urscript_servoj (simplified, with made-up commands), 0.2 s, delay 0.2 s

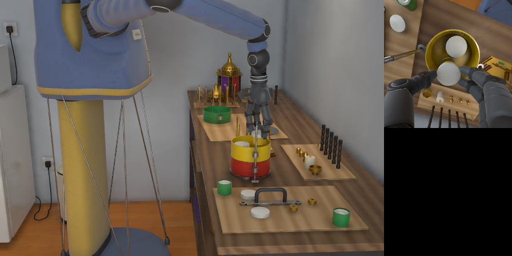R joints 111 53 -123 115 -68 3 31, 695 -342 165, 6 3 -100, -47 88 0, 48, tips 0 -36 176, 15 35 178, -15 34 178. Torso joints 745. Base. Camera 753 -2024 677, -17 94 -29, 98 18 0
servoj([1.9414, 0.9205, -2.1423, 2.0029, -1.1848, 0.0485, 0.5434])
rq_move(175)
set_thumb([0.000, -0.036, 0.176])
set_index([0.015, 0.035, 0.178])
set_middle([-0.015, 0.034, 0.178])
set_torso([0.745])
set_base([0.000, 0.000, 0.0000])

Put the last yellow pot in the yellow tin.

servoj([1.8998, 0.9252, -2.1651, 2.0025, -1.1252, -0.0086, 0.5348])
rq_move(200)
set_thumb([0.000, -0.029, 0.175])
set_index([0.015, 0.028, 0.177])
set_middle([-0.015, 0.028, 0.177])
set_base([0.000, 0.000, -0.0002])
